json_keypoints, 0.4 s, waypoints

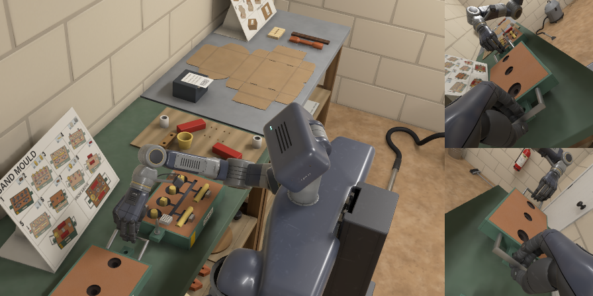R 487 0 944, 0 16 -99, -3 99 16, 0, tips 16 45 123, 24 55 125, 6 53 124, -10 40 60, -21 40 54. L 472 394 945, 0 -17 -98, -2 98 -17, 0, tips 15 -40 124, 20 -55 125, 4 -55 125, -12 -58 121, -28 -55 110. Base. Camera -116 895 2109, 29 -73 -61, -91 -42 7
{"right": {"points": [487.2, -19.4, 1062.5, 487.1, -9.7, 942.5, 486.6, 10.1, 945.8], "thumb": [15.5, 44.8, 122.5], "index": [23.8, 55.1, 125.1], "middle": [5.6, 52.6, 124.4], "ring": [-9.6, 40.1, 59.8], "little": [-20.9, 39.8, 54.3]}, "left": {"points": [471.8, 414.8, 1062.9, 472.1, 403.9, 942.9, 472.4, 384.2, 946.4], "thumb": [15.5, -40.1, 123.8], "index": [20.4, -54.6, 125.0], "middle": [3.8, -54.9, 125.0], "ring": [-12.2, -58.1, 121.4], "little": [-28.4, -54.6, 109.6]}, "base": [0.0, 0.0, 0.000]}

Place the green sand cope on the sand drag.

{"right": {"points": [460.9, -49.3, 1133.8, 460.8, -38.6, 1013.8, 460.5, -18.9, 1017.3], "thumb": [21.5, 80.4, 99.3], "index": [18.3, 31.1, 113.1], "middle": [4.7, 34.8, 113.2], "ring": [-9.6, 41.1, 57.4], "little": [-20.8, 40.4, 52.4]}, "left": {"points": [449.5, 387.0, 1134.9, 449.5, 376.0, 1014.9, 449.9, 356.3, 1018.4], "thumb": [21.4, -79.9, 98.9], "index": [19.3, -31.2, 113.3], "middle": [5.0, -43.0, 118.4], "ring": [-11.6, -53.2, 119.2], "little": [-26.9, -50.5, 108.3]}, "base": [-0.1, -0.1, 0.000]}
